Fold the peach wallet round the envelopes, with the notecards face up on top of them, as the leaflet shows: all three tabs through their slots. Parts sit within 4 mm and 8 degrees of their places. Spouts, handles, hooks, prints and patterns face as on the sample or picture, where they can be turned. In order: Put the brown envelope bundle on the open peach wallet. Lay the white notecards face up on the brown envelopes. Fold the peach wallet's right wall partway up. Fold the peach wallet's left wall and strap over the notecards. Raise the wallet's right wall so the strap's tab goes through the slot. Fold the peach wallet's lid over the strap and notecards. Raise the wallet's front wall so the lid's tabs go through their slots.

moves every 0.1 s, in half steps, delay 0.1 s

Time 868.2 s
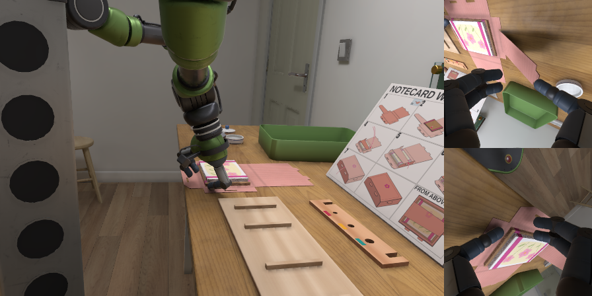C515 R495572439485588545423461551043t500470629i512531630m488530630e495472349 L496539514537587467494538592045t500531628i512469630m488470630e417475454

Rt500480505 L520440392491504495500
L522454386490504497500
L523468379489502499500t500501502
R502516492t500480505 L528490371488502498500t500503502
Rt500479505 L532512364485502498500t500504502
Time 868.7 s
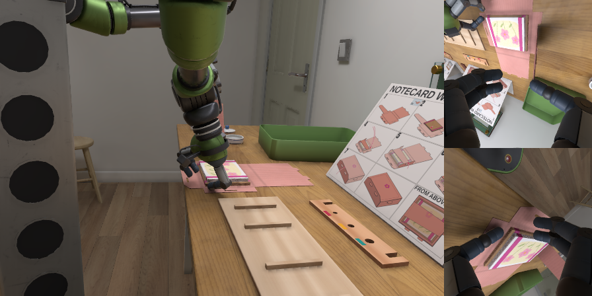C515 R495572439485588546423461551044t500470629i512531630m488530630e495472349 L501527492539584463497542591039t500526628i512469630m488470630e408473450

L531532368480498498500t500506503
L528546378476492498500t500509504
L524558394471484502500t500512505
L522568404469480505500t500512504
L521572420470480508500t500503500
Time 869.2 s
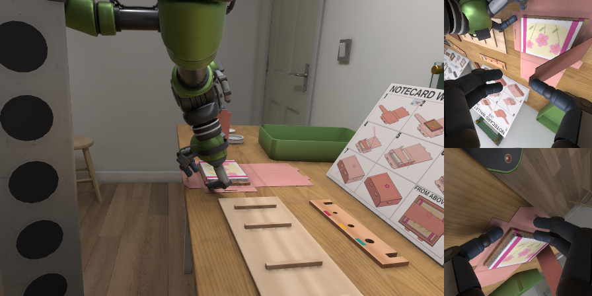C515 R495572439485588546423461550044t500469629i512531630m488530630e495472349 L507532464541578453494554584043t500530630i512469630m488470630e402473455

Rt500479504 L514580439472480509500t500499499
L501580487477474512500
L485576538484466516500t500498499
Rt500478504 L473566579490460517500
L464556599496456516500
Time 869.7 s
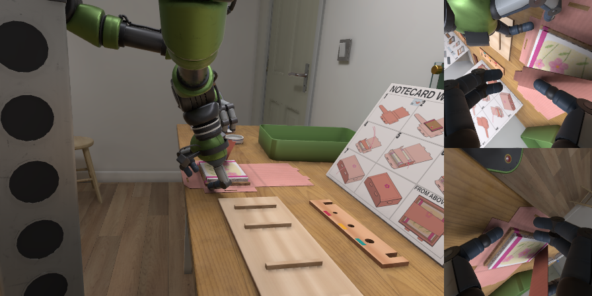C515 R495572439485588546423460551044t500469629i512531630m488530630e495472349 L508551457546572448470568567045t500532630i512469630m488470630e407474457

L459550608503452518500
L459546608509450521500
L462544598516452525500
L469546583520458530500
L479550557524468530500
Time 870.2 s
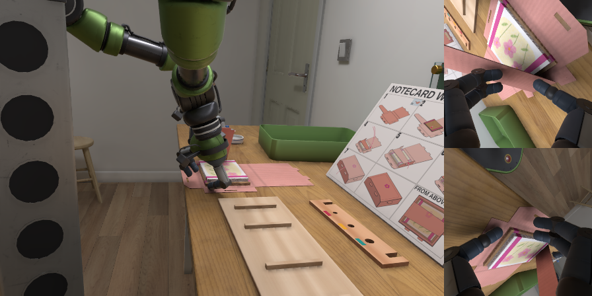C515 R494572439485588546423461551045t500468629i512531630m488530630e495472349 L499561479551579466441561553045t500532629i512469630m488470630e410474454

L488552532524478530500
L499542511519490520500
L500530500510496510500
L502516497
hold
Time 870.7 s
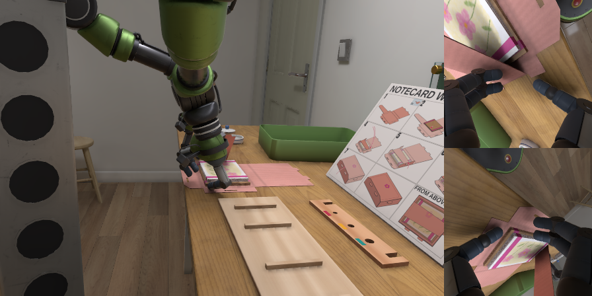C515 R494572439485588546423461551045t500469629i512531630m488530630e495472349 L496572487540591486424541550045t500532629i512470630m488470630e416475458

hold
hold
L502502492t500501501
L502502488
L501502487
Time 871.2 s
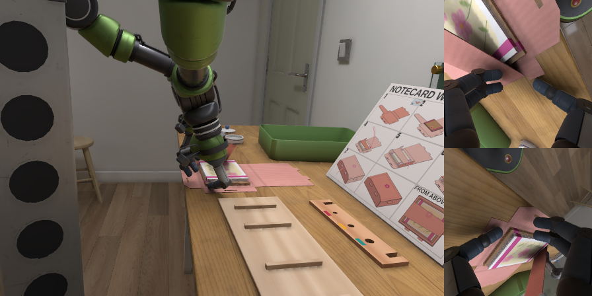C515 R494572439485588546423461551045t500468629i512531630m488530630e495472349 L496572486539591486423540550044t500531629i512470630m488470630e416475458

L501500489
L502496492
L500494491
L500488491
L500484491i500501500m500501500
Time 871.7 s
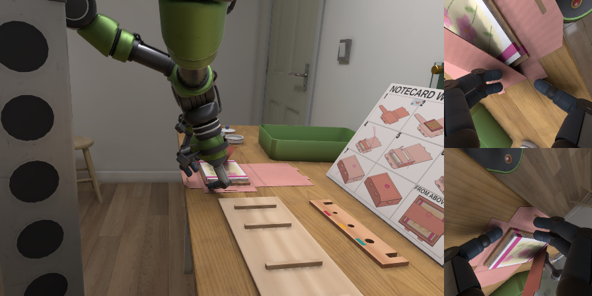C515 R494572439485588545423461551045t500468629i512531630m488530630e495472349 L496572485539591487424540550047t500533630i512470630m488470630e416475458

L501482489t500495498i500503499m500503499
L504482489t500494498
L503484486
L504486484t500497499
L505490482t500500501i500498501m500497501
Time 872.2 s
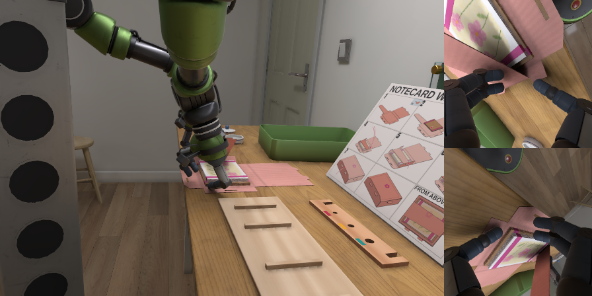C515 R494572439485588545423461551045t500468629i512531630m488530630e495472349 L496568484539591487423540550042t500531629i512472629m488472630e414475457

L507494483499500502500t500501501
L508504486503502511500t500501501
Rt500480505 L509516489505502524500
L509522489507504532500t500501501
L508524491505504535500
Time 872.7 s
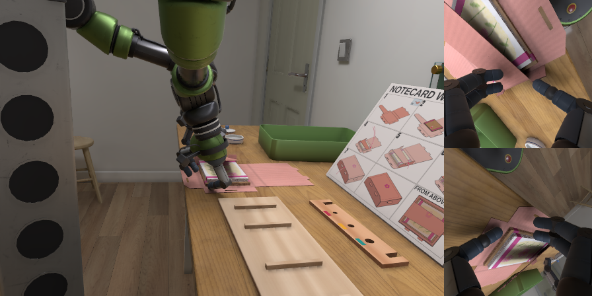C515 R494572439485588546423461551045t500468629i512531630m488530630e495472349 L497567481533594488422535552043t500530629i512470630m488470631e416475459

L506520494505502531500
L504516498507502525500t500501500
L501514498
L498514499502500508500
L497514498t500499500
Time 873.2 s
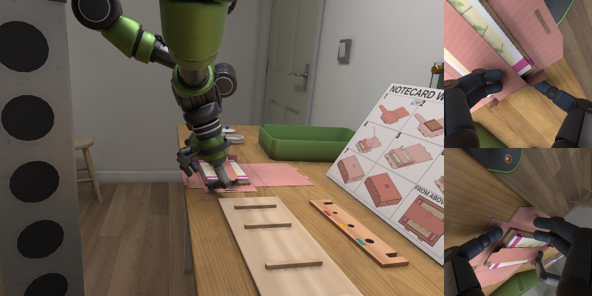C515 R495572439485588546423461551045t500469629i512531630m488530630e495472349 L497572479512599492417515555046t500533630i512470630m488470630e429475462

L497516498i500499501
hold
Li500498503m500500503
hold
Lt500498500
Li500497504m500499504
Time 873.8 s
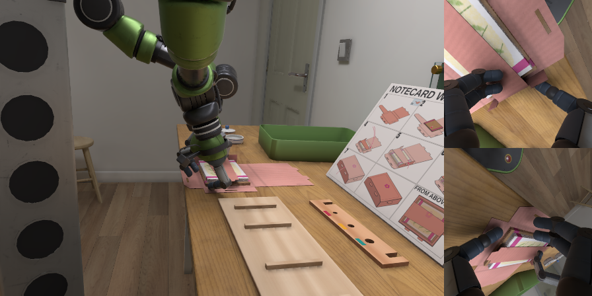C515 R495572439485588546423461551045t500469630i512531630m488530630e495472349 L497572479512599492417515554045t500532630i512470629m488470629e430475462

Rt500479504 Lt500498499
R504510493 Li500497504
R504500493 L496514500501500503500t500498499i500497504m500499504
R506492494501498503500
R507488492500498504500 Li500497504m500499504
R506490490493494512500t500488502 L497516498i500497504m500499504
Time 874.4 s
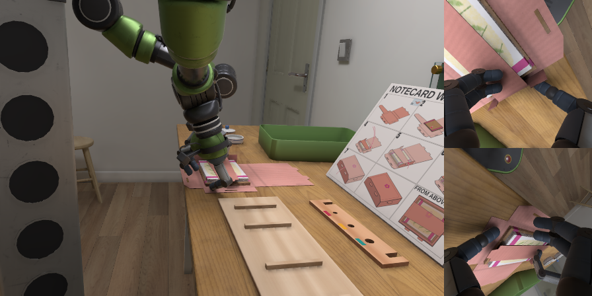C515 R495570439484588545423460550054t500459632i512531630m488530630e495471347 L497572479513599491418515554045t500532629i512470630m488469630e429475462

R507494483485488522500t500494501 Li500496505m500499505
R508494482481484529500t500497500
R510494483480482530500t500502499 Lt500497499
R509494484479482529500t500511496 Li500495505
R507498483480482528500t500513496
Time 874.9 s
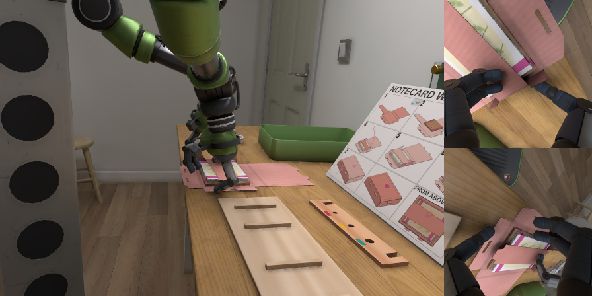C515 R496568434465588532426453548058t500456633i512531630m488530630e488472351 L498572479513599491418516555045t500532630i512471630m488470630e429475462

R508510486489486528500 Li500494504
R507520488498490529500 Lm500498504
R506518494502494520500t500502499
R502510497
hold
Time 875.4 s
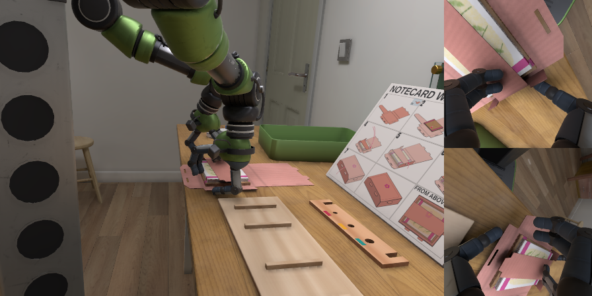C515 R497570432446581523432442545046t500468630i512531630m488530630e486473357 L497572479513599491418516555045t500532629i512470630m488470630e429475462

Li500494504
Li500493504
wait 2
R501500503
Li500493505m500498505
Lt500498500
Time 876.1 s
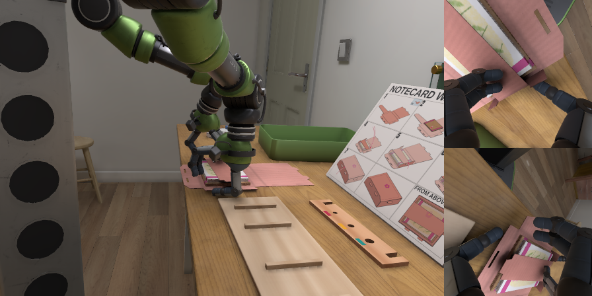C515 R497571432446581523432441544045t500468629i512531630m488530630e486473357 L497572479513599491418516555045t500531629i512470630m488469630e429475462

R502502501
hold
Li500492504m500498504
hold
R501502503
R500502509
R499502513
R499500513t500499501
R500498509 Lt500499499
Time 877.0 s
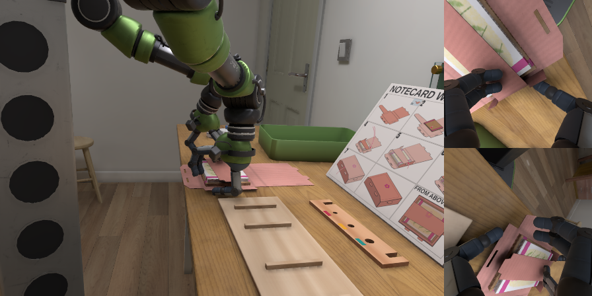C515 R497571433446581523432442544045t500469629i512531630m488530630e486474359 L497572479513599491418516555045t500531630i512470630m488469631e429475462

R499494506
R498490508
R499488511
R498488512
R499488513t500501500
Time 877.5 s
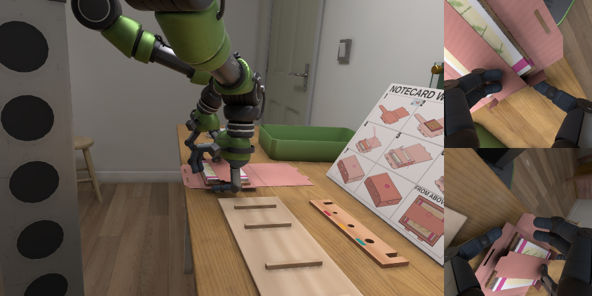C515 R497569434446581523432442544046t500467630i512531630m488530630e487474359 L497572479513599491418516555045t500531629i512470630m488469631e429475462

R497492517t500502500 Li500492504
R498496520
R497498521
R496500519
R497498514
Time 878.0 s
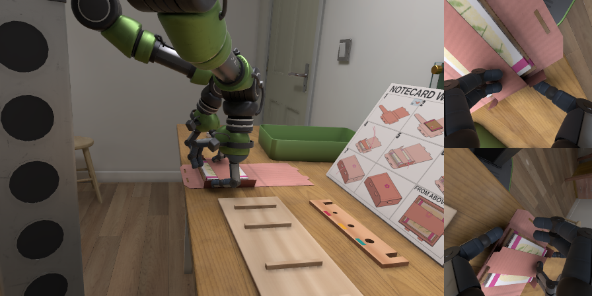C515 R496568437446581523432442544045t500469630i512531630m488530630e488474360 L497572479513599491418516555045t500531629i512470630m488469631e429475462

R499500511
R500500509
Lm500499503
R499502506 Li500491504
R500502504 Lt500499500
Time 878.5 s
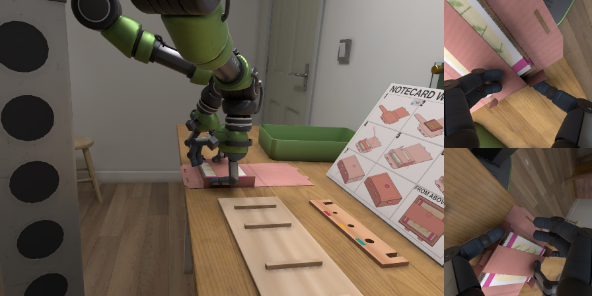C515 R496567439446581523432441544045t500469630i512531630m488530630e488474362 L497572479513599491418516555045t500531629i512470630m488469630e429475462

Lt500500499
Lt500500499
Lt500499500m500500504
Lt500499500
Li500491505
hold
R501500498496500495500 L500508500501498503500t500503503i500487507m500496506
R500500493488500481500 L503494502498498499500t500504503
R508494486483500474500t500499500 L503480502495504493500t500505504i500486507m500494507
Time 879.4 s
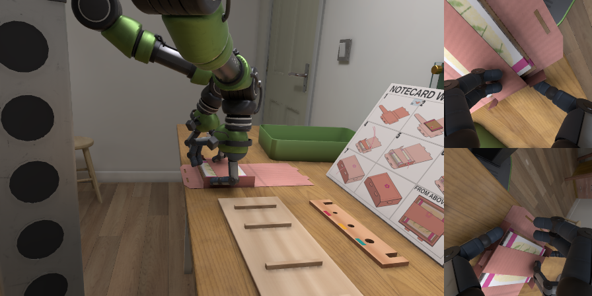C515 R496568440447582522431443545044t500469630i512531630m488530630e489474362 L497571479513599491418516554048t500533631i512467632m488469632e428475461

R521480475483500474500 L499464502494512483500t500502502m500494505
R543468476489500482500 L490454494493520475500t500501500i500503499m500499500
R566460485497500489500 L483456486494524471500t500499499i500509496m500502496
R587466506504502493500 L479468472497526473500i500509496
R601482528507504492500 L480482459503530474500
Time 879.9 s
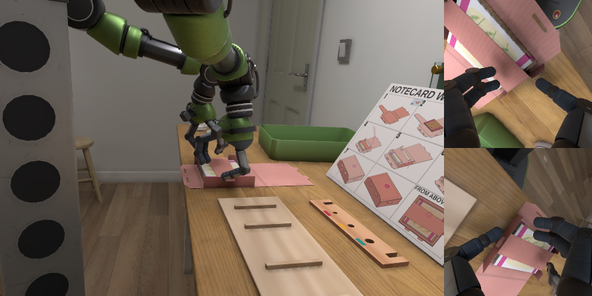C515 R503563436460590515424458550045t500468630i512531630m488530630e488474359 L497564479525595484427530561056t500536633i512460636m488465636e417475459

R612494546508506493500 L481492448507532476500i500503498m500501498
R614500554508506493500 L480498442508532477500m500501499
R614502554509506492500 L478502441508532477500
R613502553509504492500 L478502441508532477500
R611502552509504492500 L478502441507532476500t500499499
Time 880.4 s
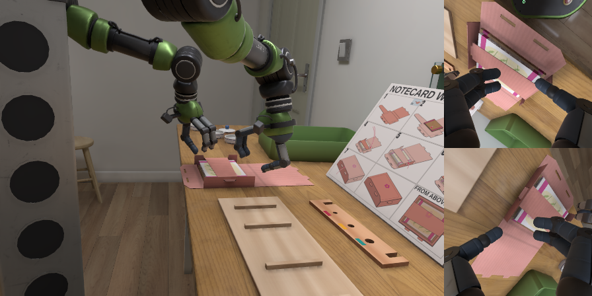C515 R528561445465591522424459550045t500468630i512531630m488530630e491475372 L493562467538590481450538578052t500535632i512466633m488466633e400472459

R611500552511506493500 L478504441507534476500
R605506551509506492500 L479512449508532477500t500498500i500501500m500501500
R595516547508504493500 L482522462512532479500t500496499i500504499m500503499
R581530544 L483532474516530479500t500499500i500501500m500501500
R568544539502502497500 L483538481518530480500t500496498i500503499m500503499
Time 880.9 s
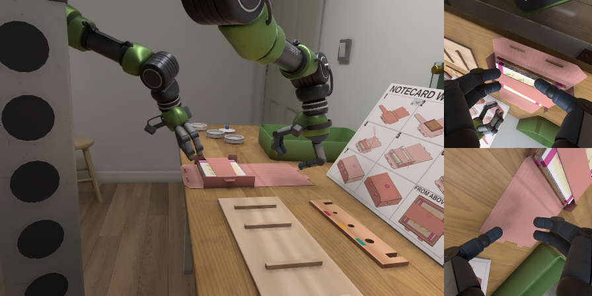C515 R555563458470591530424459549045t500468630i512531630m488530630e507473391 L488564455549584476482537591047t500532631i512468632m488468632e390469468

R549546531 L485536487516526484500t500493497i500505498m500505498
R526536515 L491532492t500491496i500507498m500507498
R507526504 L493524496t500502500i500499499m500500499
R498520496 L495520497i500497500
R497512498 L495516497
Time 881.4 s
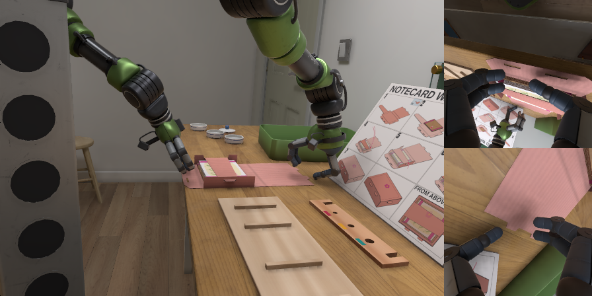C515 R563571464471591531424459550045t500468630i512531630m488530630e516469400 L486571453552582476497530595035t500526628i512473630m488473631e392469471

R498506499 L497516498m500498500
L496516500
Lt500503501
Lt500504502
Lt500505503
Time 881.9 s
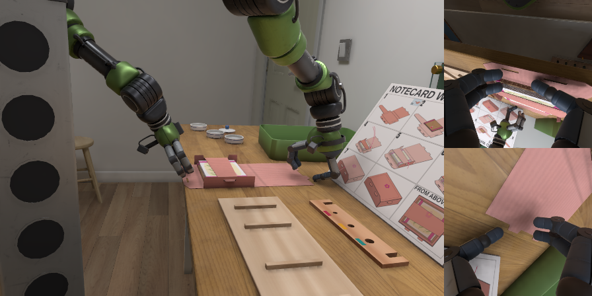C515 R564573463472591531423460550044t500470629i512531630m488530630e517468401 L486573453553582477498529596041t500528627i512470630m488470631e393469471

Lt500506504
Rt500498502 Lt500507504
R490502497t500497502 Lt500508505
R483502493
R478502490t500497502 Lt500509505
R477502492 Lt500509505
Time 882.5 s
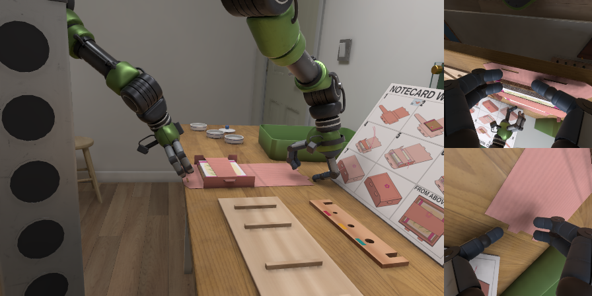C515 R563572463472591531423460550044t500469629i512531630m488530630e516469400 L486573453553582477498528596042t500528627i512470630m488470631e393469471

R481500494 Lt500510506
R487496495 Lt500511506
R493492496
R497488498 Lt500512505
R498482496
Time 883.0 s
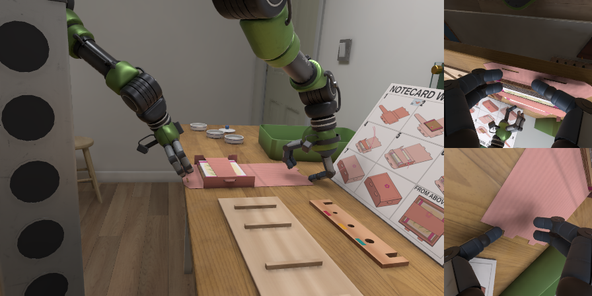C515 R560572462472591531423460550047t500467631i512531630m488530630e513470398 L486573453553582477498528596042t500529629i512470630m488470631e393469472

R496474495 Lt500513505
R493466496t500501499
R490458497 Lt500514505
R486450497 Lt500515505
R480444495t500502499 Lt500515506
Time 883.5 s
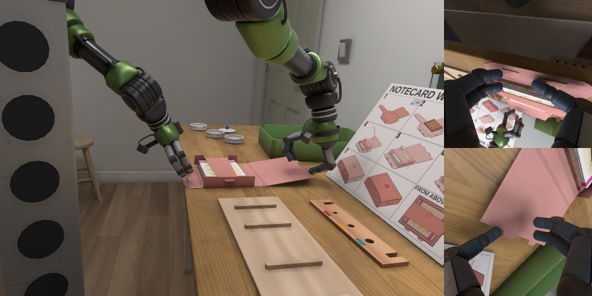C515 R559565462472591531423460550047t500466630i512531630m488530630e510472394 L486573453553582477498528596042t500529629i512470630m488470631e393469472

R472438493 Lt500515506
R461434492t500502499 Lt500516506
R451434488t500502499
R441436487t500503499 Lt500516505
R430440485 Lt500517505
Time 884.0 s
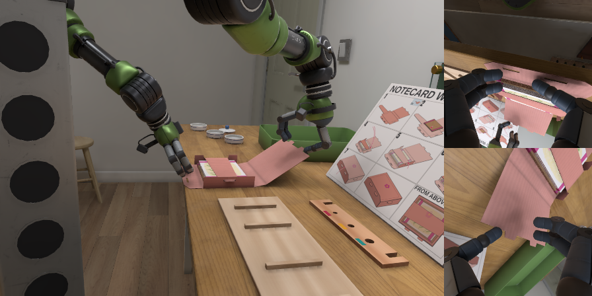C515 R553551461473591531423460550046t500468629i512531630m488530630e502474387 L486572453553582477497528596043t500530629i512470630m488470631e393469472

R421446485
R413456483
R407468481 Lt500517505
R405486485500500507500t500500501
R405508489503498515500 Lt500517505
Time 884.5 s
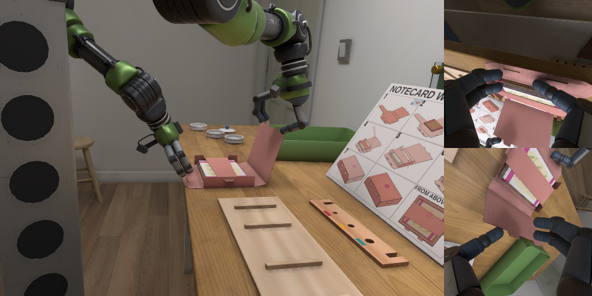C515 R533539456472591531423460550044t500470629i512531630m488530630e492475372 L486572453553582477498528596044t500531629i512470630m488470631e393469472

R411526495505496524500t500499501 Lt500518505
R418538502506494529500
R434548511508494530500
R450558520510494531500
R480566530507496525500
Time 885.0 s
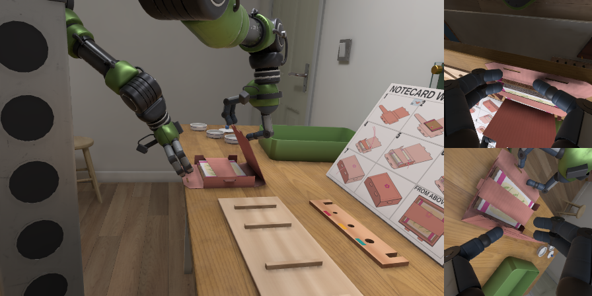C515 R515545456457584533430446546045t500469630i512531630m488530630e490475369 L486572452553582477498528596044t500531629i512470630m488470631e393469472

R517572542
R551568548501498505500
R573562546t500499500
R576552536 Lt500518505
R567544524
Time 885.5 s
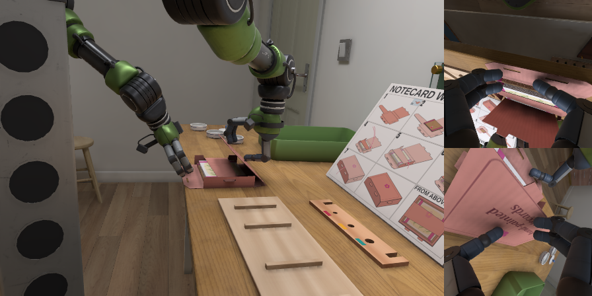C515 R521561465446577534435436542045t500469630i512531630m488530630e500474387 L486572452553582477498528596044t500531629i512470630m488470631e393469472

R548540513
R527538506
R508534502
R496524500
R489512499
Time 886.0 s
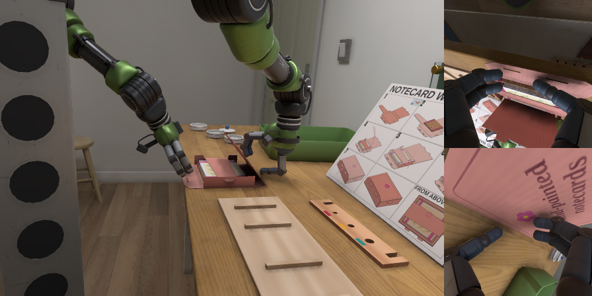C515 R529569468446577534435436542045t500468630i512531630m488530630e506473394 L486572452553582477497528596044t500531629i512470630m488470631e393469472

R487504499 Lt500519505
R486498497
R489492499i500500501
R494486499
R494484499t500501500
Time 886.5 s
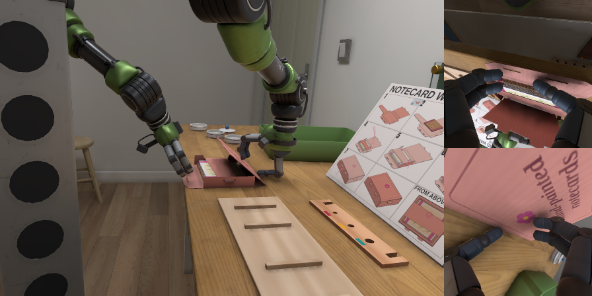C515 R527570468447578534435437542046t500468630i512530630m488530630e505473393 L486572452553582477498528596044t500531629i512470630m488470631e393469472

R492484498
R490486497
R488488498
R484488496t500503499
R482490495t500504499i500501500
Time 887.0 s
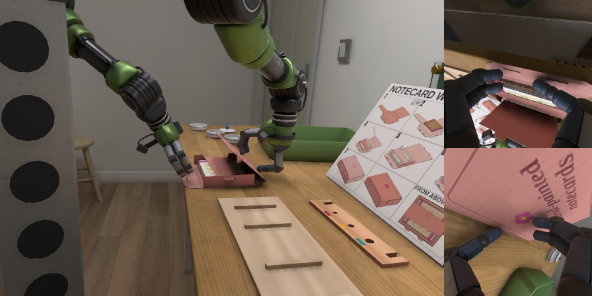C515 R526566468447578535434437542047t500466630i512530631m488530630e503474390 L486572452553582477497528596044t500531629i512470630m488470631e393469472

R478492494t500505499 Lt500520505
R478496494498502499500
R479502497495502493500
R480510498491500488500t500503499
R484516500486500480500t500502500
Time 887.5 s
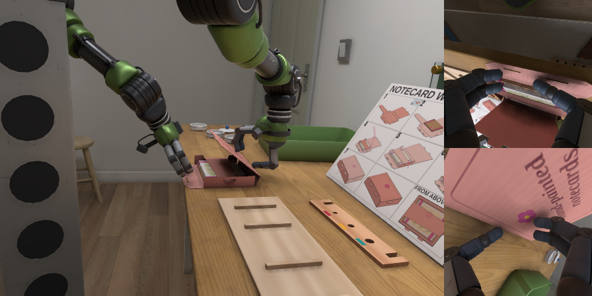C515 R522565466450580533433440543044t500470629i512531631m488530630e500474387 L486572452553582477497528596045t500531630i512470630m488470631e393469472

R486522501483500474500
R487524502478500469500t500499501
R487524502478500467500
R490520501479502468500t500498501 Lt500520504
R493516500484502475500i500499500
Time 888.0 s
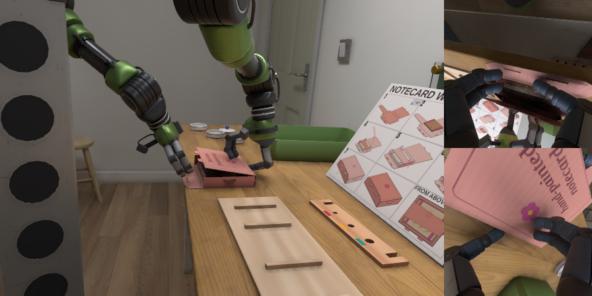C515 R519570466469593520422463551043t500470629i512531631m488530630e498474391 L486572452553582477498528596045t500531630i512470630m488470631e393469472

Rt500498501i500499500
hold
R500510500498500499500m500501502
Ri500500502
Rm500502503
Ri500500503 L497512505t500518505
L497504505
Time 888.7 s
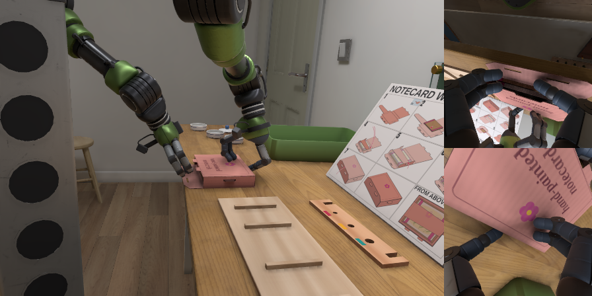C515 R519570466477596516419472552045t500468630i512530629m488530629e498474393 L486572452553582477498528596046t500532629i512470630m488470631e393469472

Rt500500499m500502503 L497494505
L497484505
Ri500501503m500503503 L497484510493494505500t500512501i500499500m500499500
Rm500503504 L497486514484484512500t500506500
Ri500501504 L497488517478476518500t500494501
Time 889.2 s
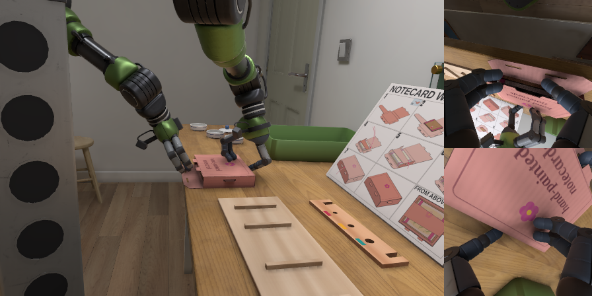C515 R519570466476596516420472552045t500468629i512530629m488530629e498474392 L485570453552582476495531595060t500546634i512469630m488469631e390469471

L496490519476470518500t500488499i500501499m500502499
Rm500504504 L496492519475470520500t500488496i500498501m500498501
L494492519476470521500m500498501
Rm500504504 L495492520476470521500t500498498i500497502m500497502
L494492522476470521500
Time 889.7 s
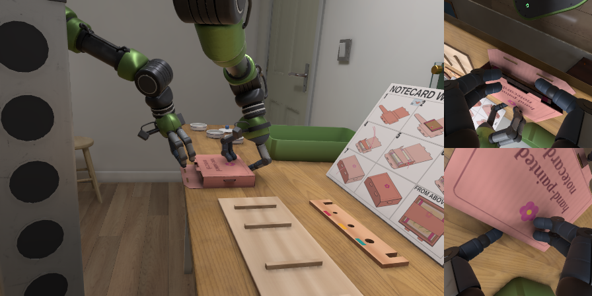C515 R519570466476596516420471552045t500468629i512530630m488530630e498474392 L484567457545585472468545584049t500534631i512468631m488468631e390469461

L495492520476470521500t500501502i500498502m500498502
Rm500505503 L495492520476472521500
L495492520476472521500t500502502i500499502m500499502
L494492522476472521500
Ri500501503 L495496520476472521500t500501502i500499502m500499502
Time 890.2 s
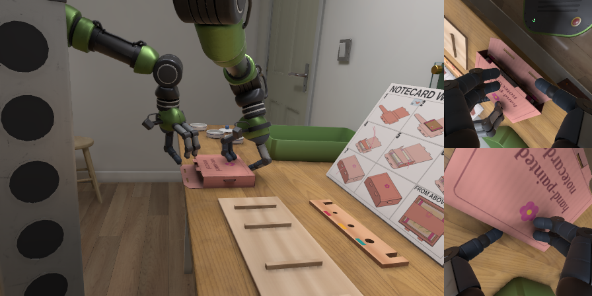C515 R519570466476596516420471552045t500468629i512530630m488530630e498474392 L482566462539586466445551566053t500535633i512465634m488465634e394471455

Rm500505503 L496504519478474518500
Rm500505504 L499512513485480514500
L500520509491488508500
Ri500501503m500506504 L500522504
L500520500
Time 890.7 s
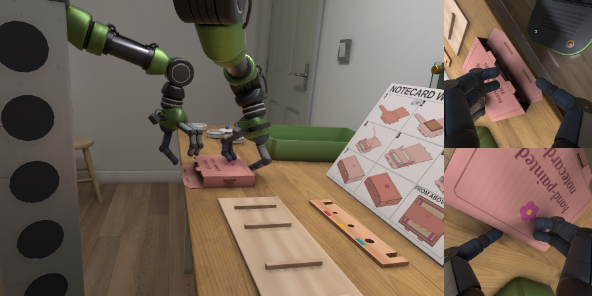C515 R519570466476596516420471552045t500468629i512531631m488530630e498474392 L482567465535585460428552547055t500537635i512464635m488464635e402473453

L500516500
hold
hold
hold
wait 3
Rm500507504
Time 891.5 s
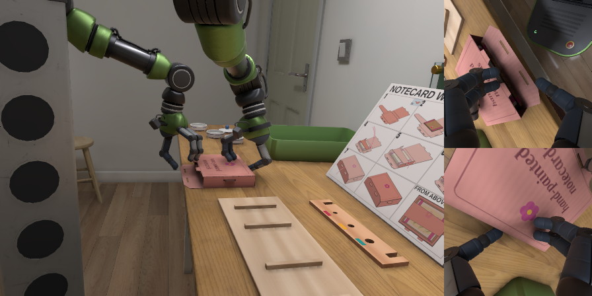C515 R519570466476596516420471552045t500468629i512531631m488530631e498474392 L482570465535585460428552547055t500537635i512464635m488464635e404473453

L501500503
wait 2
Rm500506503
hold
L503502502
L510502506
L515502506
Rm500504503 L515500506
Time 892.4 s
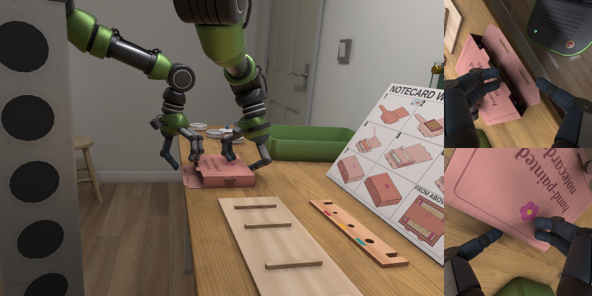C515 R519570466476596516420471552046t500468629i512531630m488532631e498474392 L482570466535585460428552547055t500537635i512464635m488464635e404473454

L511496504499500497500
L510486506497500494500
Rm500503503 L510480506494500487500
L508478507491500483500t500499499
L507478508490502481500
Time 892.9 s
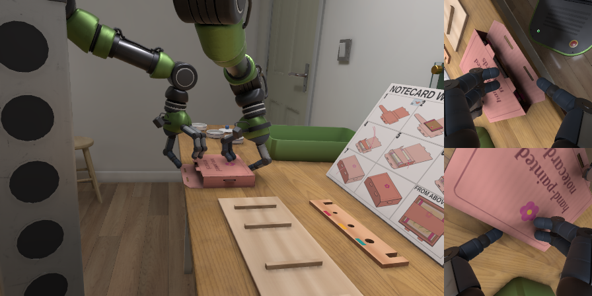C515 R519570466476596516420471552046t500468629i512531631m488532631e498474392 L484568467538582457430556545058t500539635i512464635m488464636e404473452

L507478508489502480500t500497499
Rm500503502 L511478509489500482500t500496499
Ri500502502 L514478508492500486500
Rm500502502 L517480507t500494499
L522482506
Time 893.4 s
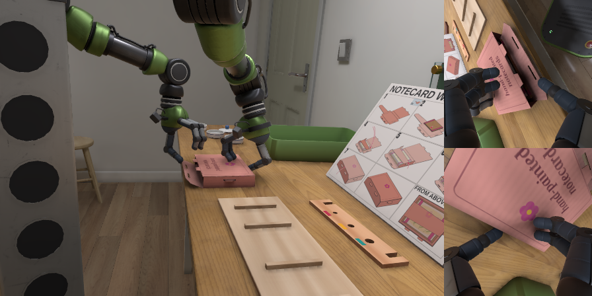C515 R519570467476596516420471552046t500468629i512530630m488531631e498474392 L485563468547573451437567540058t500540634i512464635m488464636e403472449

Ri500502503 L525486505t500494500
L525488505
L524492502
L523498500
L519502499t500500501
